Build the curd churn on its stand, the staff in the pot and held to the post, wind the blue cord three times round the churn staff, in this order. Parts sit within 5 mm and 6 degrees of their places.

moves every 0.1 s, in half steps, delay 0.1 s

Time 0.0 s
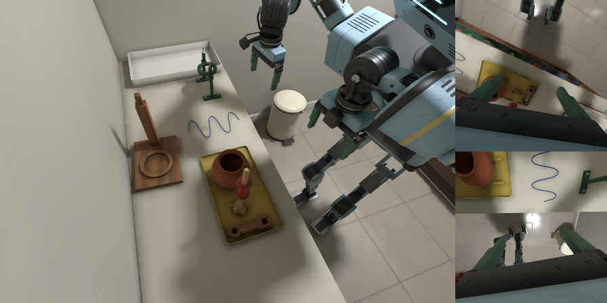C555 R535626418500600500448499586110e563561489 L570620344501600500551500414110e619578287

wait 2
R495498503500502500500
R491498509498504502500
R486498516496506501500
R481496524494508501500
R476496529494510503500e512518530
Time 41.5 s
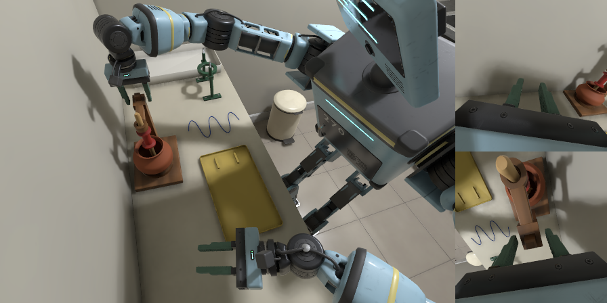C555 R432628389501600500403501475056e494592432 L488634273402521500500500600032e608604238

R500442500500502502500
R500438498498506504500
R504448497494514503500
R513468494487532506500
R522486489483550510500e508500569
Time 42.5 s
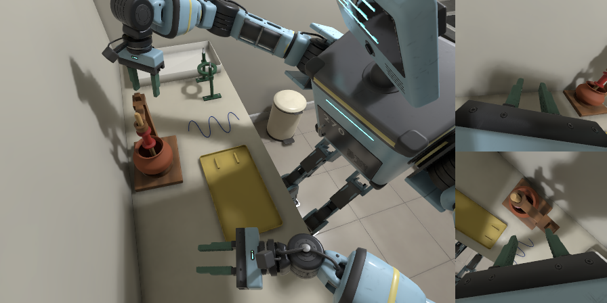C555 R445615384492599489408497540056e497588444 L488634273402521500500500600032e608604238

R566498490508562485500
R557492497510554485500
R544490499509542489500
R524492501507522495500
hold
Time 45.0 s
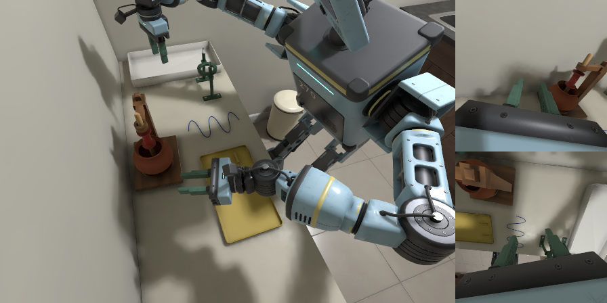C555 R446614429500600499439501579056e485585489 L473634319402521501501500600032e593604281

B497486499
B498492500
hold
hold
hold
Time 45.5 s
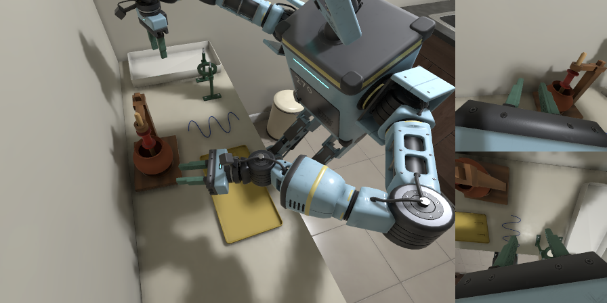C555 R444614434500600499439501579056e483585496 L471634324402521501501500600032e591604287

hold
hold
R509518493500514500468
R520538484500530500500
R533560477500544500500
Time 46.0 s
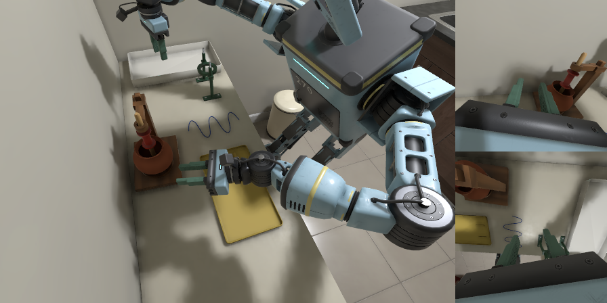C555 R446616433500600499445501583041e483586496 L472634324402521502502500600032e591604287

R541576472500558500500
R544586468500564500500e495524506
R546584467500564498500e496520502
R546584467500566498500e494520495
R546586467500566500500
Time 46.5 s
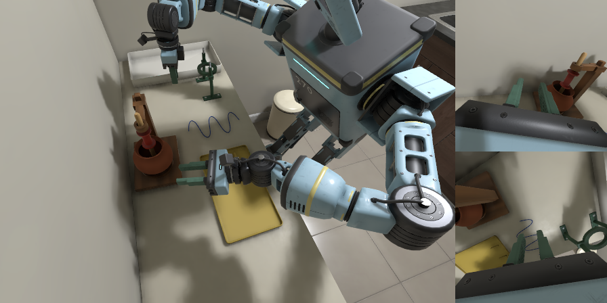C555 R457637425500600499496501600024e482592497 L472634324402521501502500600032e591604287

R546584469500566500500
R546584469500566498500
R544584468500566500500
R544586466500564500500
R546586467500566500500e491526469
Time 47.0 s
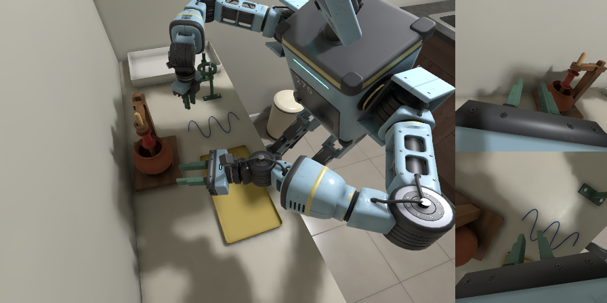C555 R469660416499600500555500584024e480599493 L472634324402521501502500600032e591604287

R546582469500564500500
R535564476500552500500
R526546483500536500500
R513524491500520500500
hold
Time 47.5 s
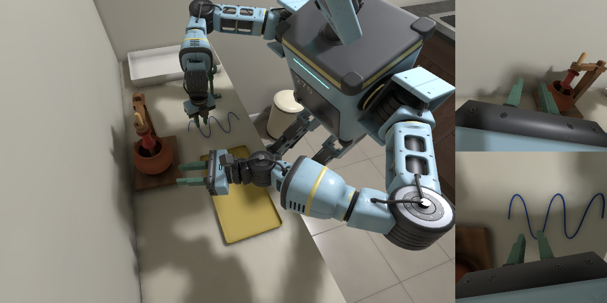C555 R478678409500600501586500550024e478607484 L472634324402521501501500600032e591604287

hold
hold
hold
R498506500
R498514502
R496526502
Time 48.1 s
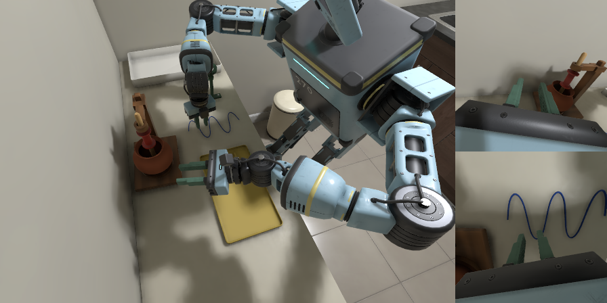C555 R478679409500600500587500549024e478607484 L472634324402521502502500600032e591604287

R494536503
R496540504
R496536502e500514498
R498528500e500510498
R500522500e500508498
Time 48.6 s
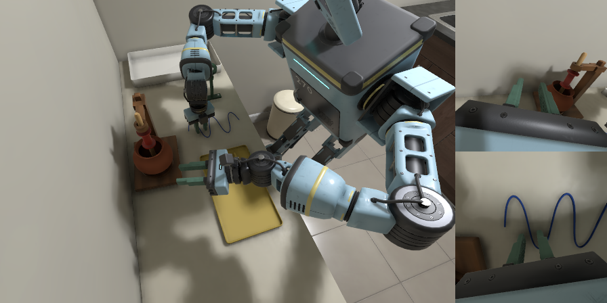C555 R476688410500600500587500549024e478612483 L472634324402521501502500600032e591604287

R500516500e500506500
R500512500e500504500
Re500506500
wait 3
R500508500500500498476
R500504500
